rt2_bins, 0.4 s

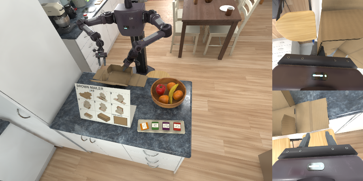R 510 -230 941, 59 8 -80, -9 -98 -17, 54. L 550 16 932, 15 -54 -83, 97 -8 23, 3. Base. Camera 1482 476 1885, -57 -23 -79, -22 97 -13

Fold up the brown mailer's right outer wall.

0 120 130 121 118 122 128 129 128 128 128 128 128 128 255 128 128 128
